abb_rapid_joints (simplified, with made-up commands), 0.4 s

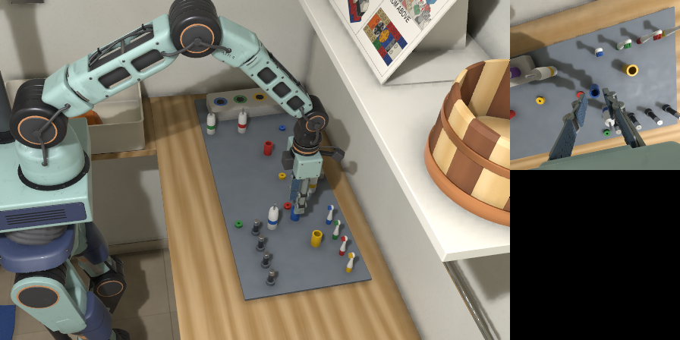R joints 4 53 3 85 -4 42 1, 598 -23 81, 0 0 -100, 0 -100 0, 37. Torso joints 435. Base. Camera 204 -951 1132, 20 69 -69, 97 -22 6
MoveAbsJ [4.3,53.1,3.2,85.0,-4.1,41.9,0.6], v10, fine, tool0;
g_MoveTo 37.5;
Set_torso [434.7];
Set_base [0.0,0.0,0.0];

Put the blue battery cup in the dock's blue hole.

MoveAbsJ [4.3,54.6,3.2,84.1,-4.2,41.2,0.5], v30, fine, tool0;
Set_base [-0.2,0.0,0.0];
